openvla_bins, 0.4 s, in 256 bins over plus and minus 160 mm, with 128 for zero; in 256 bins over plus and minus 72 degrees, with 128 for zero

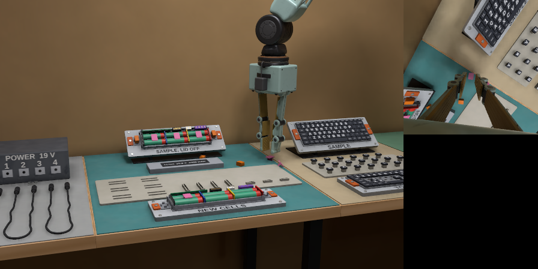R 207 29 1430, 0 97 24, 66 18 -73, 29. Base. Camera 421, 0 -97 -24

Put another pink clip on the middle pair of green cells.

128 142 131 128 128 128 42 128 128 128
